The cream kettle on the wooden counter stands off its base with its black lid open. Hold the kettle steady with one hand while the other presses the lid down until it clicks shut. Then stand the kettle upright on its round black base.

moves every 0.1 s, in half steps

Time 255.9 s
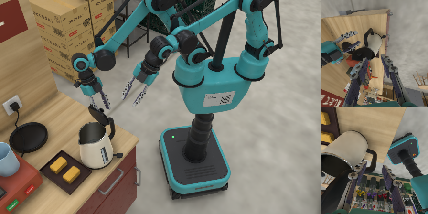C547 R448729455530594482554498584049e506610497 L480691438455588482584534458041e598610506

L379528532492516513500
L402522526492514510500
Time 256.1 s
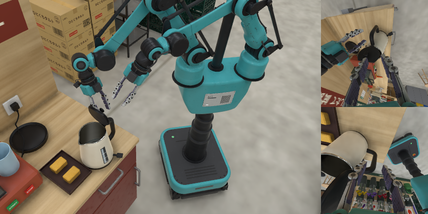C547 R448729455530594482554498584049e506610497 L470694440452586482581536454041e592614505

L424516521494510509500
L454508515
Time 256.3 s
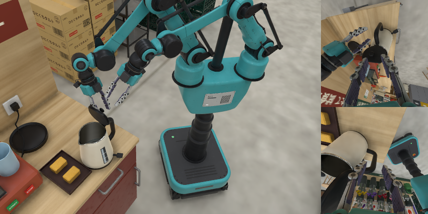C547 R448729455530594482554498584049e506610497 L464695442450585483579537451041e588617505

L478502508498504504497
hold
